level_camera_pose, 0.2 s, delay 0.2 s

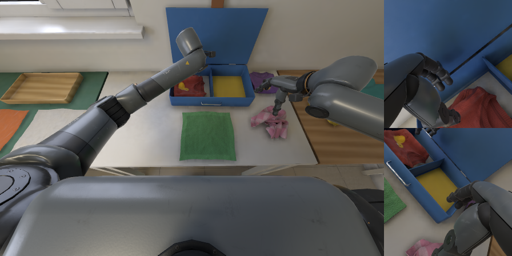R 294 398 324, 0 100 0, -27 0 96, 96, tips 17 -13 122, 29 106 123, 6 107 125, -18 107 121. L 12 447 577, 0 100 7, -6 7 -100, 46, tips 13 -17 124, 27 -79 124, 6 -80 125, -15 -78 122. Base. Head 0 63. Camera 570, 0 89 45, 100 0 0
R574599331500600500473500596096t500500500i500500500m500500500r500500500 L503612394500600507494507400046t500500500i500500500m500500500r500500500 B500500500 E500500

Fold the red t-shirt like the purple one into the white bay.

Ri500499500 L505615396500600504496504400051t502504499i500498500r500498500
